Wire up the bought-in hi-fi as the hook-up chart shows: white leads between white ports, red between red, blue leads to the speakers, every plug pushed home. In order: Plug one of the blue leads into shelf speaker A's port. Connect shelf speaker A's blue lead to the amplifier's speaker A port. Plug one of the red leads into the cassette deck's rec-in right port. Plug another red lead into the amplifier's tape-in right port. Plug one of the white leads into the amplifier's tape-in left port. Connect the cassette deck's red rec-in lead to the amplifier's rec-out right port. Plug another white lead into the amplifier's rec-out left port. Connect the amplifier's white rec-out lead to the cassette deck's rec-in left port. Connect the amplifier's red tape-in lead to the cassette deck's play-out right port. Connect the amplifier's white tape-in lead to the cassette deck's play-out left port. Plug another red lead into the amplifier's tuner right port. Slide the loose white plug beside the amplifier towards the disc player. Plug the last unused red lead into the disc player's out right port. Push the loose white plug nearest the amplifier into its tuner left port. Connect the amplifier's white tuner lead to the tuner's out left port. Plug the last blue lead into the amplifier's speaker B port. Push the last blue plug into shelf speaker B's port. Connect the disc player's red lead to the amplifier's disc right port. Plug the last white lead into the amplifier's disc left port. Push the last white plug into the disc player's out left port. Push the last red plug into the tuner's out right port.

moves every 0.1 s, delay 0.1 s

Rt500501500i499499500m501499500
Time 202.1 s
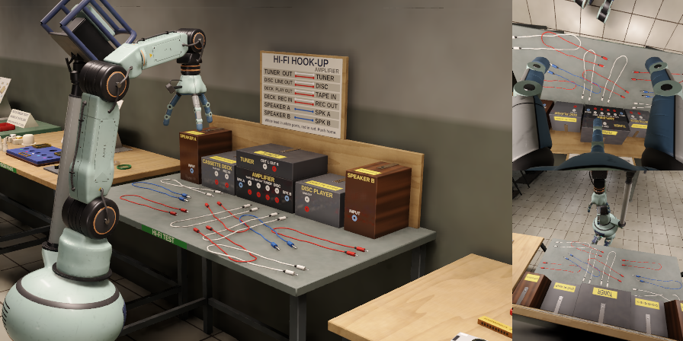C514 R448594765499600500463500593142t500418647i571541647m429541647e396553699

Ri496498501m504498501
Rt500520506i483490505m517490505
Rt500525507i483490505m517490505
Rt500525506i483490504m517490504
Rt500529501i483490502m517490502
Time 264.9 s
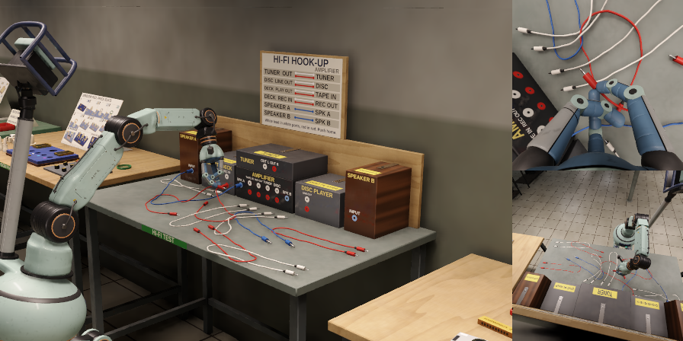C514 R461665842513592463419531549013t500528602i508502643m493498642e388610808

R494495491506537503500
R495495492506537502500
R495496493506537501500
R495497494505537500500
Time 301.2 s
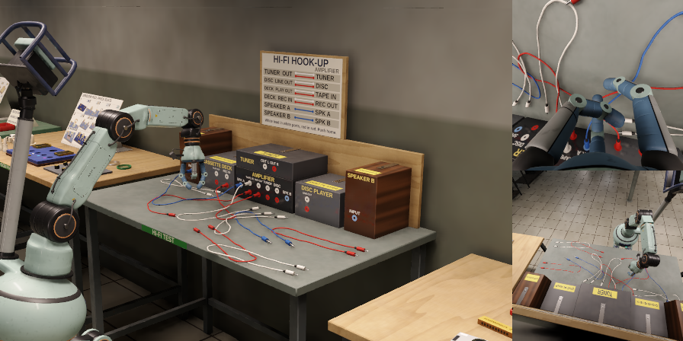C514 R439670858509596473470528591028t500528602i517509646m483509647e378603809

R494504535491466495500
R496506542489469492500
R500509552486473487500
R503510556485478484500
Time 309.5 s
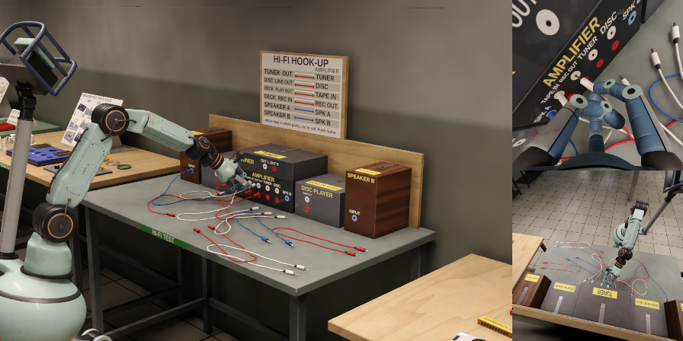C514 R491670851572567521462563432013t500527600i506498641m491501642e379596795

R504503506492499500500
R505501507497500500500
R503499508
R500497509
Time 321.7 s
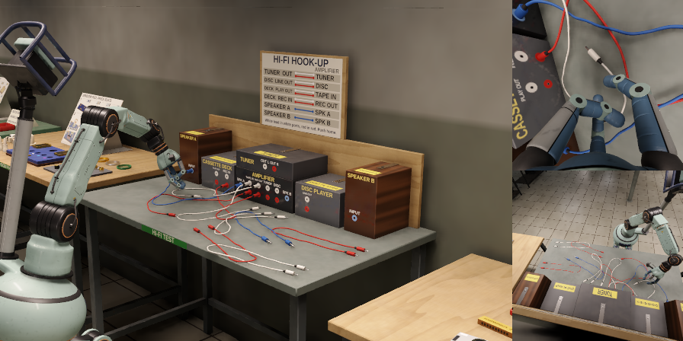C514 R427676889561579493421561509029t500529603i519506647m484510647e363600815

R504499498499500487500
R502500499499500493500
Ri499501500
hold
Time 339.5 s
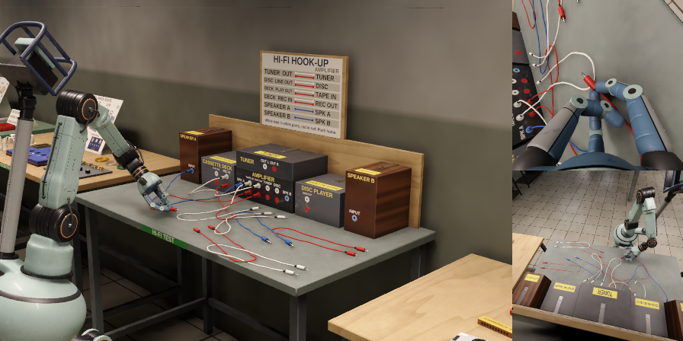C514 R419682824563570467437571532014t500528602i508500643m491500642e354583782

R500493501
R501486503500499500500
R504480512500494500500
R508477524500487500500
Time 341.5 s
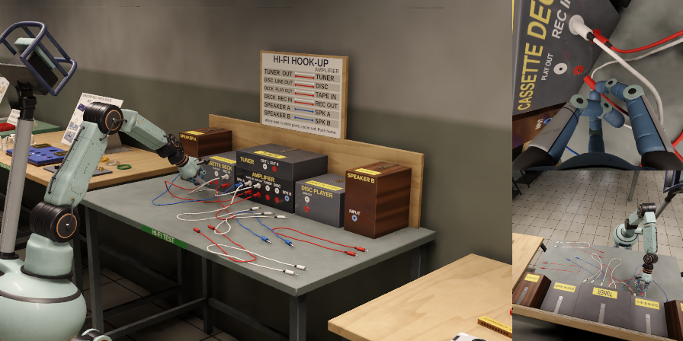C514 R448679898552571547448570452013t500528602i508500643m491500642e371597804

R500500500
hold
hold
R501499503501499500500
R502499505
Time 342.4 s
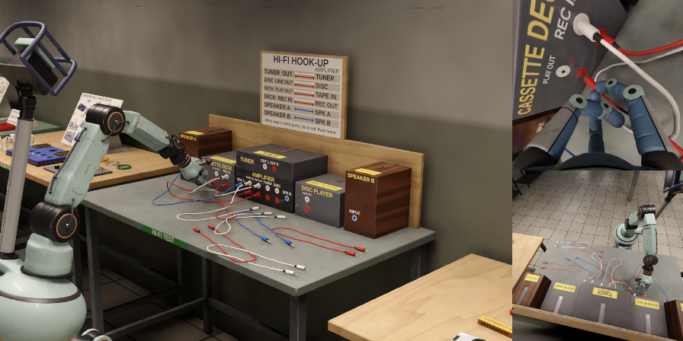C514 R449680900552570548448571452013t500528602i508500643m491500642e372598806

R500503503
R500502503
R502499503
R503497502
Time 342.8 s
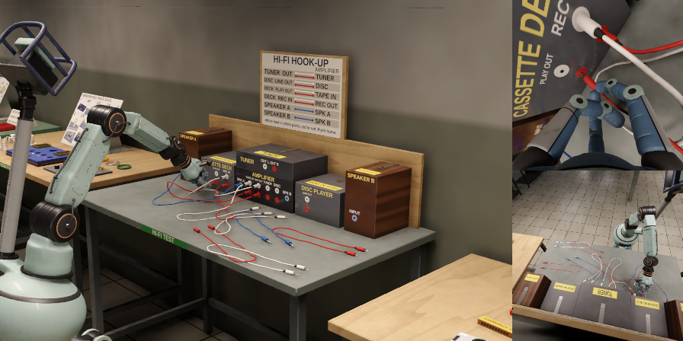C514 R449681902552570548448571452013t500528602i508500643m492500642e372599807

hold
R501499501
hold
R501500501
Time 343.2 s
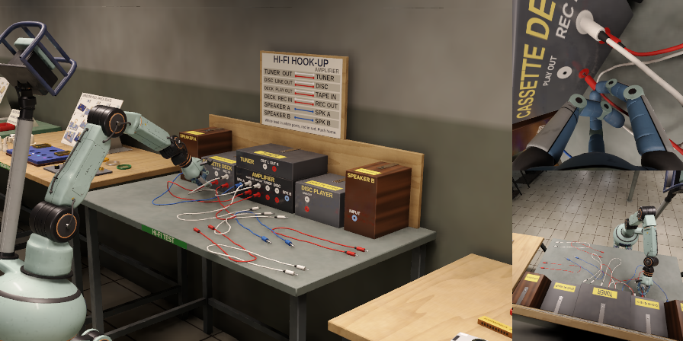C514 R449680902552570548448571452014t500528602i508501643m492501643e372599807

hold
R503498502
R506496504
R508495507
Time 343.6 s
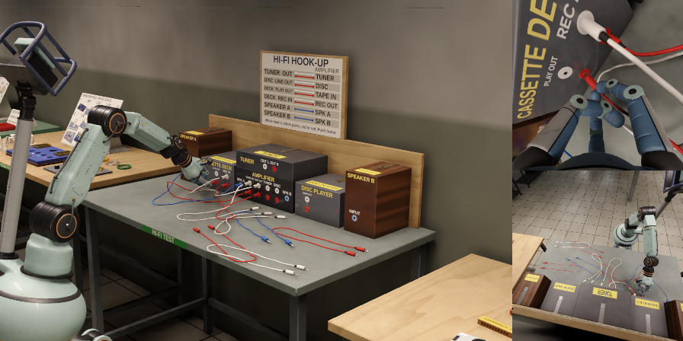C514 R450679902552570548448571452014t500528602i508502643m492502643e373599807

R509496508
R509496509t500500499
R510497509i487493492m514493491
R509498508i487492492m514492491
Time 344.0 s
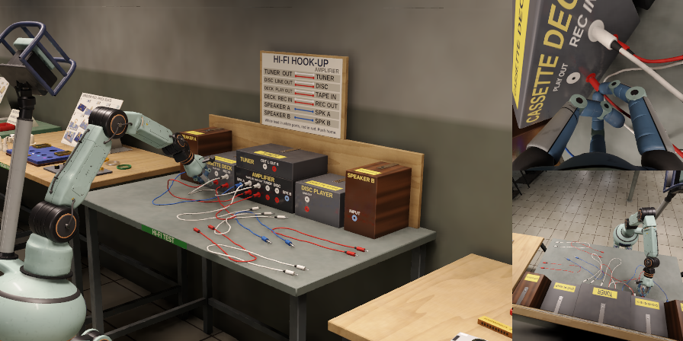C514 R452678904552571548448570452017t500528601i508507644m492507644e374601809

R505499505t500500501
R502502502
R498504499
R496505497
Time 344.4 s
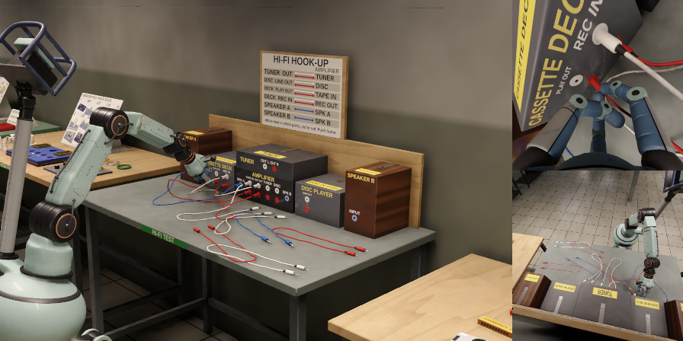C514 R452678904552571548448571452016t500528602i508506644m492506644e373601808

R495504496
R496502497
Rt500500498i487499493m513498493
Rm512500494
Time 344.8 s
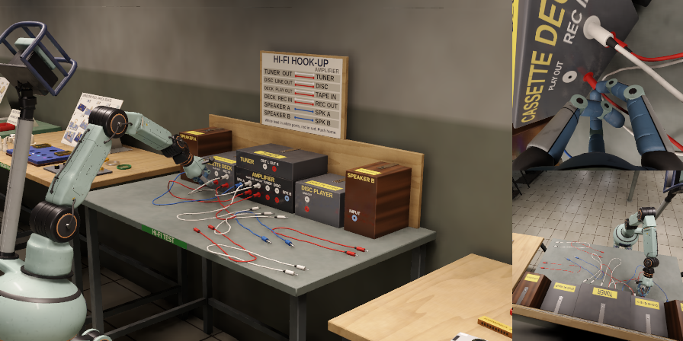C514 R451679903552570549448571452013t500528602i508500643m493500642e373600808

R499500499t500500499
Rt500500501i506504501m494504501
Ri507504500m493504500
Rt500500502
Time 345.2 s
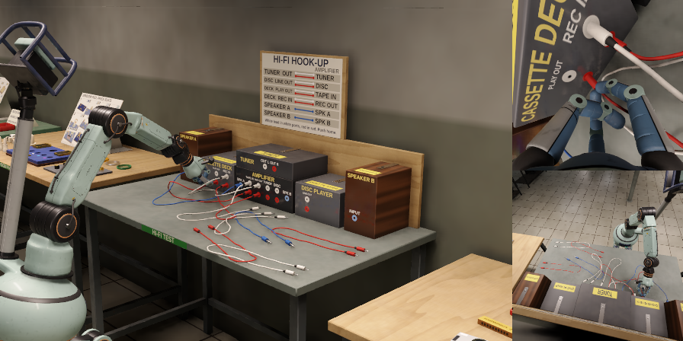C514 R451679903552570549448571452017t500528601i511502643m490502642e373600807

Ri507504499m493504499
Rt500500498i506505502m494505502
Ri503505504m496505504
Ri500503504m499503504
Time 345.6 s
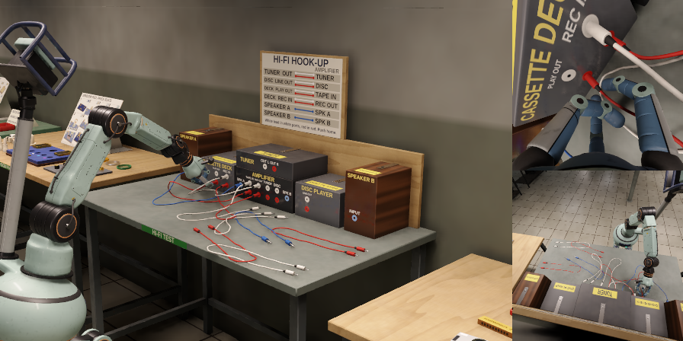C514 R450679903552570549448571452028t500528600i518508644m483508644e373600807

hold
Ri499500501m501501501
Rt500500501
hold
Rt500500502
Rt500500502
R500499499
R497495496
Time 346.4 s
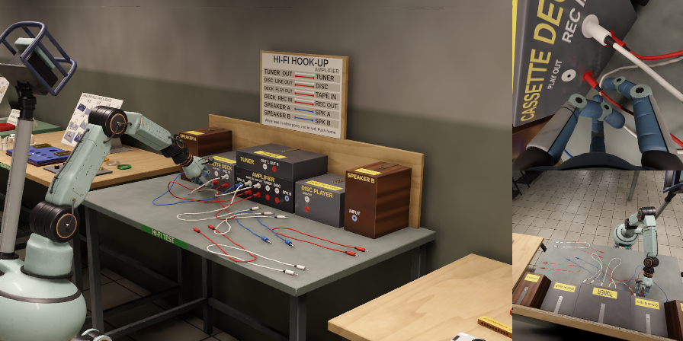C514 R450679903552570549448571452029t500528602i517509647m483510646e373600807

R494490492
R492482482500502500500
R495478471500504500500
R509482460500507500500
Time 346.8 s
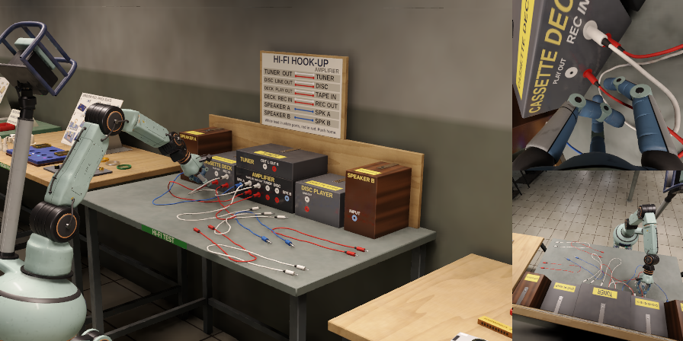C514 R448674897553570548448571453029t500528603i517509647m483510646e368594800

R525490452500511500500
R533495448499513500500
R534497448499513500500
R535499448500513500500
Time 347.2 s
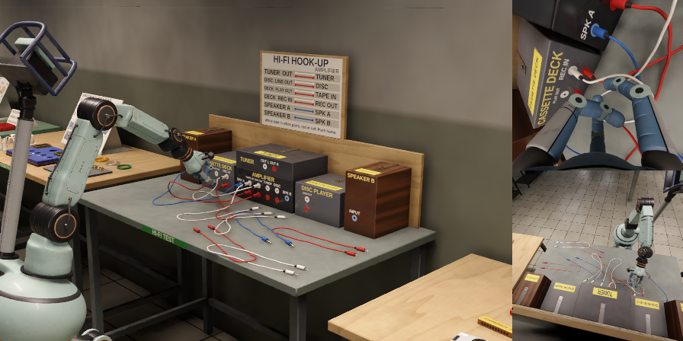C514 R459669876560570539441571462028t500528602i517509647m483510646e367590793

R535503448500514500500
R534506449499514500500
R534509449499513500500
R530512455500511500500
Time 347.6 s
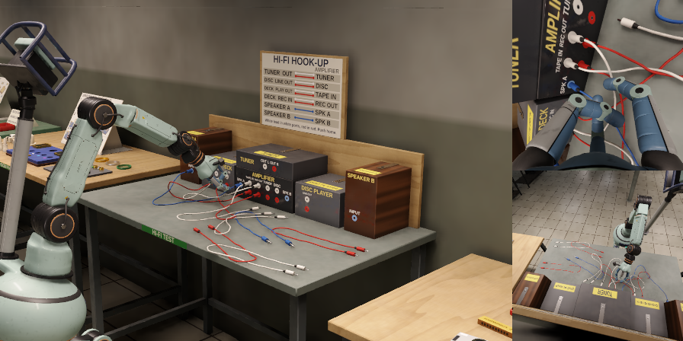C514 R474671853566570526435571475028t500528603i517509647m483510646e370590790

R525512462499510500500
R518509473499508500500
R511505485
R505503493500502500500
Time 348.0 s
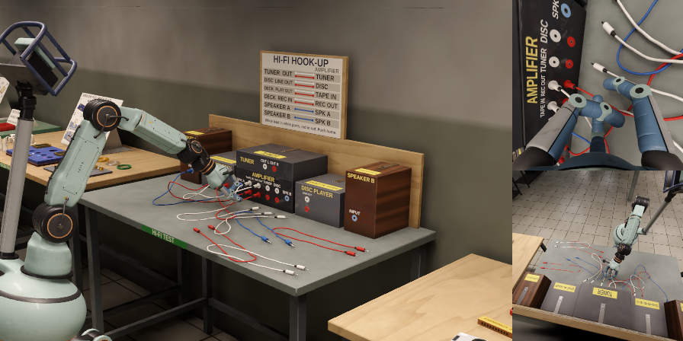C514 R483675838569571518432571483028t500528602i517509647m483510646e373591789

hold
hold
hold
R504502501
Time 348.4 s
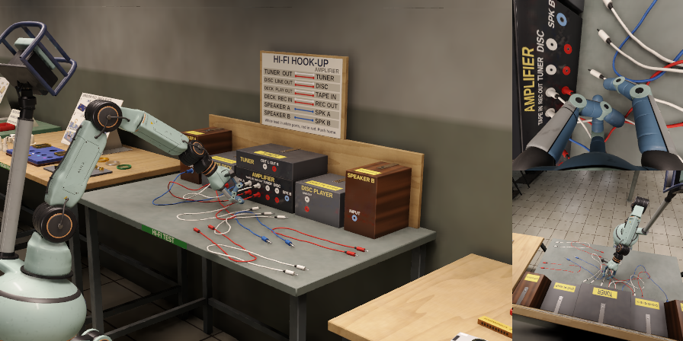C514 R484676837569571517431571484028t500528603i517509647m483510646e373591789

R509506502
R515512504
R519515505499500499500
R516517503
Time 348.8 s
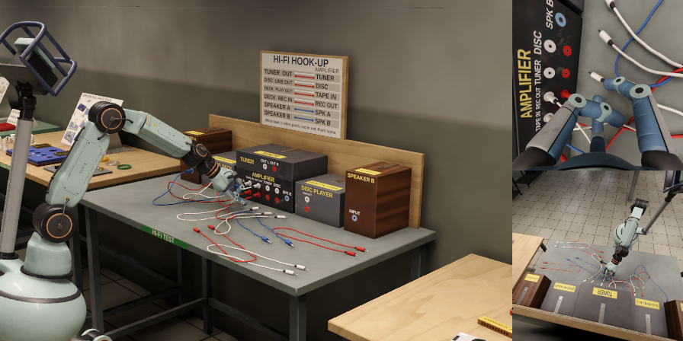C514 R489680838569571516431571484028t500528602i517509647m483510646e379595792

R510516502
R505512501
R502509501
Ri500501500m500501501
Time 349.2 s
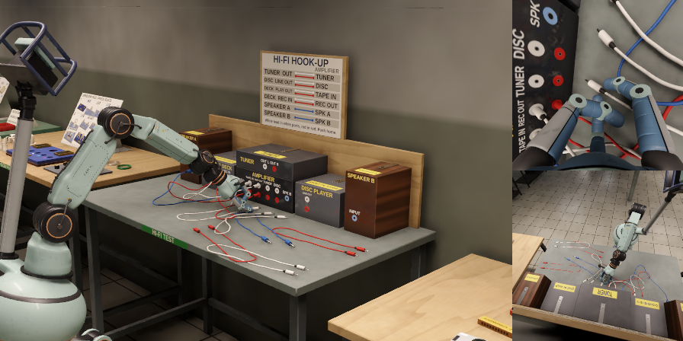C514 R493685839569570516432571483027t500528602i516508646m484508646e383598794

R501504500i500504501m499504502
Ri500507501m499507503
Ri500510502m498509504
Ri490502500m510501500
Ri485495493m516494492
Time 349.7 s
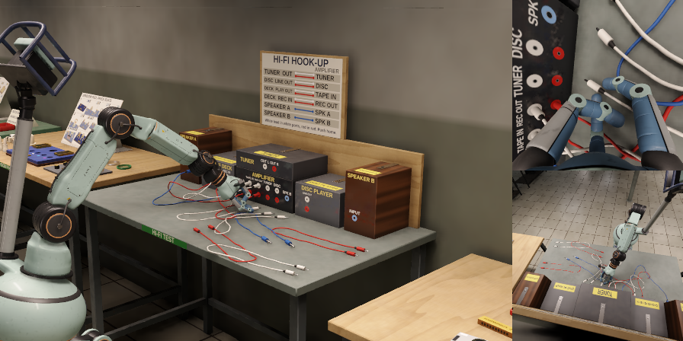C514 R493685839570570516432572483026t500528603i516508646m485508647e383598794

Ri486495493m515494491
Ri494500497m506497495
Ri496504499m507500497
Rm508500496
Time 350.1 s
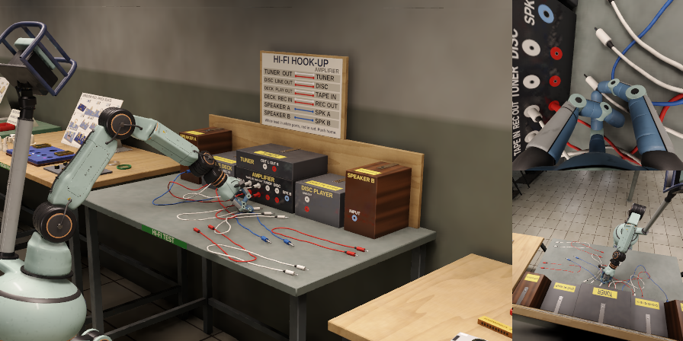C514 R493686839569570516432571483015t500528603i510504643m492503643e383598794

Rt500500498m509499496
Rt500500497m508498495
hold
hold
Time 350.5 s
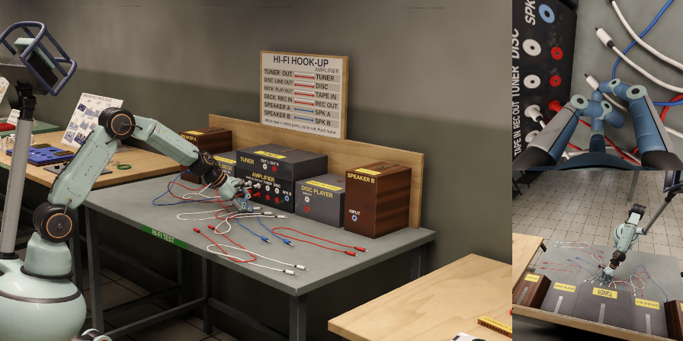C514 R493686839569570516432571483015t500528600i510505644m493503643e383598794

hold
R500497499
R500492499
R500489500
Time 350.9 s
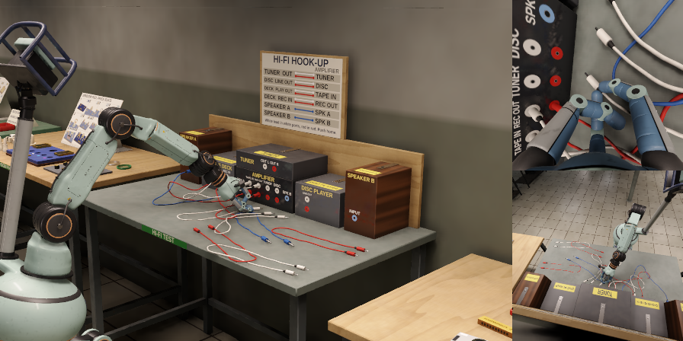C514 R493685839569570516432571483016t500528600i511506644m494503642e382598794

R500490500
R500494500
R500498500
hold
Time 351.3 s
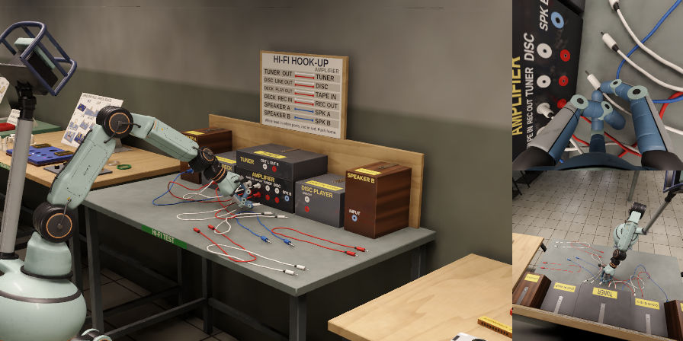C514 R493682839569570516432571483016t500528600i511507644m494503642e381597793

hold
Ri486491491m514493490
hold
Rt500500501m513494490
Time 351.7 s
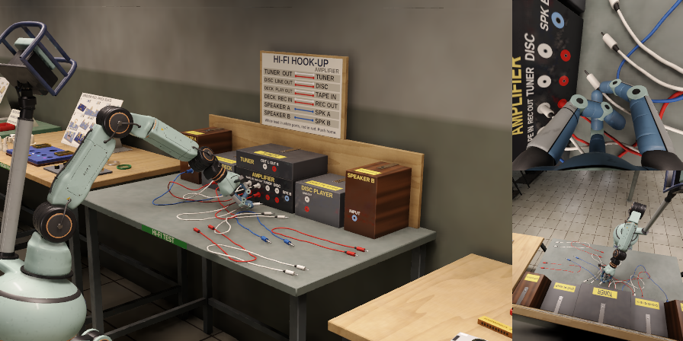C514 R493682839569570516432571483014t500528600i510503643m494499641e381597793

Rt500500502i488498493m513498492
Ri488500494m513500492
Rt500500502
hold
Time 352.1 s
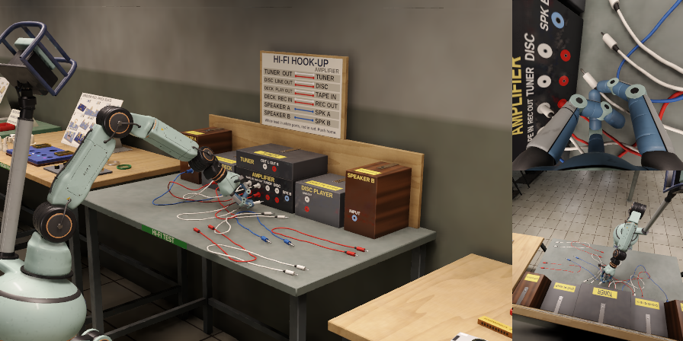C514 R493682839569570516432571483013t500528602i510502643m494498640e381597793

hold
hold
R496496497
R491492493
R483483489
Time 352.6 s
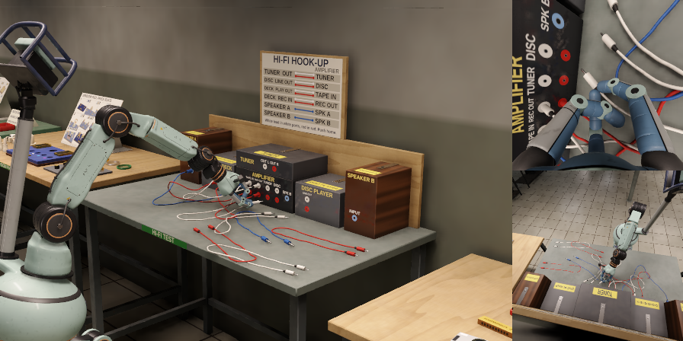C514 R491680837569570516432571483014t500528602i510502643m494498640e379595792

R476477491500498501500
R472472507500495501500
R471470526500492501500
R470473537499491501500
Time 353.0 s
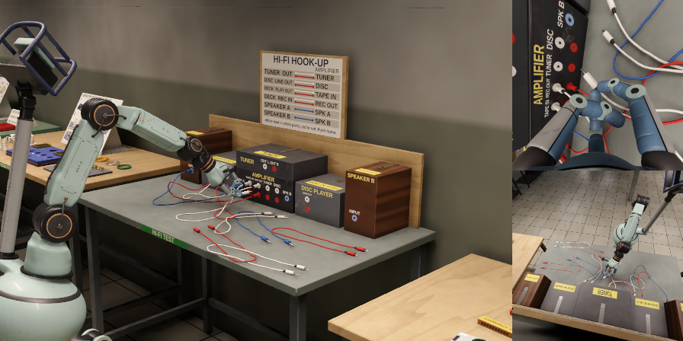C514 R479669840568570521433571479013t500528602i510502643m494499640e369589787

R469476540499490501500
R468483542500489502500
R468489544500489502500
R467495545500489501500
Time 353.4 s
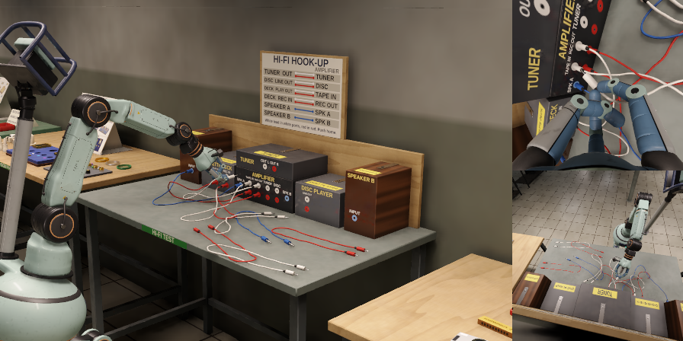C514 R466661859563572530436570468013t500528602i510502643m494499640e364587787

R466500545500489501500
R466504545500489501500
R467508545500489501500
R467512544500488501500
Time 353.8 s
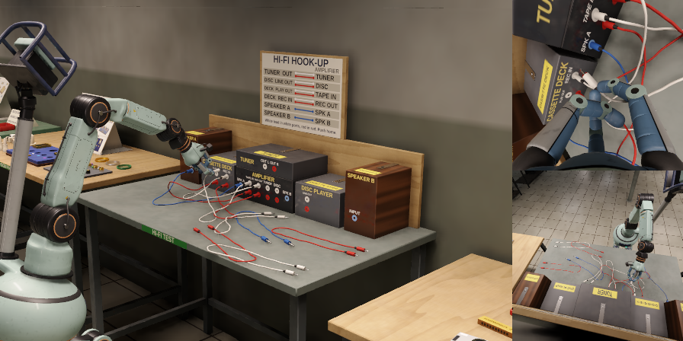C514 R451662879556573539441569457014t500528602i510502643m494499640e363588791

R470515543500489501500
R485516539500492501500
R500516534500494501500
R508513523
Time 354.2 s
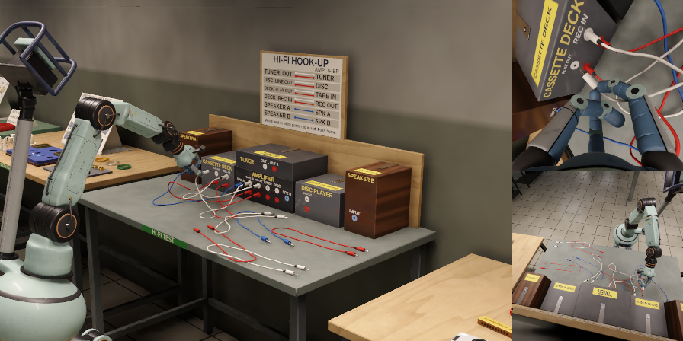C514 R444669896550574545446568450013t500528603i510502643m494499640e367593800

R509508512
R506502504
hold
hold
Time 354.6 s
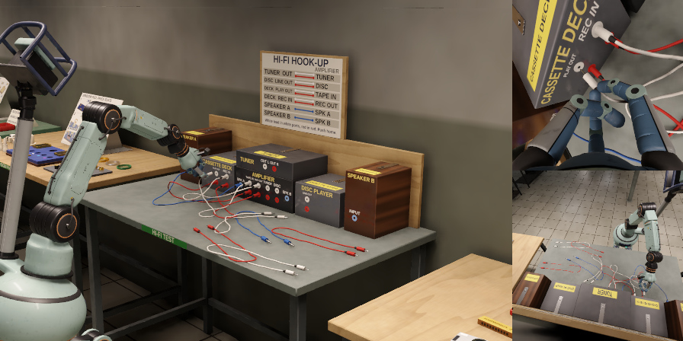C514 R446671899550574546446568449014t500528602i510502643m494499640e369595803

hold
hold
hold
hold
